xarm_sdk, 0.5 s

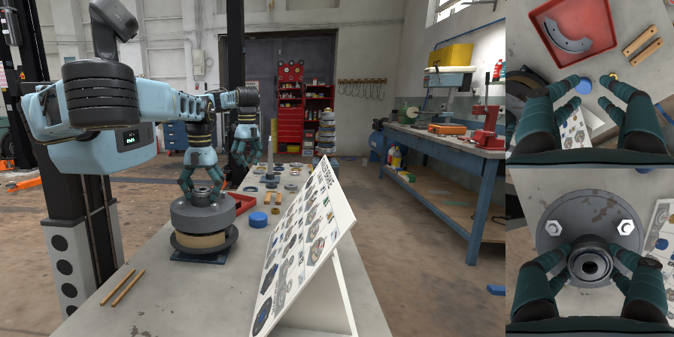R 342 -77 1006, 0 0 -100, 100 0 0, 48, tips 19 -31 130, 19 33 131, -19 33 131, -19 -32 131. L 424 173 1040, 0 0 -100, 70 71 0, 26, tips 19 21 131, 19 -21 131, -19 -21 131, -19 21 131. Base. Camera 584 -749 1258, -15 96 -25, 99 15 -1
right.set_servo_cartesian([342.4, -76.8, 1005.8, -179.8, 0.0, 89.8])
right.set_gripper_position(364)
right.move_thumb(19.3, -31.3, 130.4)
right.move_index(18.6, 32.7, 130.8)
right.move_middle(-18.6, 33.0, 131.1)
right.move_ring(-18.6, -32.0, 130.8)
left.set_servo_cartesian([423.9, 172.9, 1040.4, -179.8, -0.1, 135.2])
left.set_gripper_position(195)
left.move_thumb(18.5, 20.8, 131.0)
left.move_index(18.6, -21.0, 130.9)
left.move_middle(-18.6, -20.9, 130.9)
left.move_ring(-18.6, 20.7, 131.0)
base.move(0.0, 0.0, 0.0)

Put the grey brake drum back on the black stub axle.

right.set_servo_cartesian([340.9, -76.4, 981.7, -180.0, -0.1, 89.8])
right.set_gripper_position(253)
right.move_thumb(19.0, 2.3, 117.4)
right.move_index(18.6, -17.7, 104.9)
right.move_middle(-18.6, -17.4, 105.4)
right.move_ring(-18.6, 16.9, 105.1)
left.set_servo_cartesian([422.8, 173.2, 1040.9, -179.9, -0.1, 135.2])
left.set_gripper_position(197)
left.move_index(18.6, -21.4, 131.0)
left.move_middle(-18.6, -20.5, 131.3)
left.move_ring(-18.6, 21.1, 131.1)
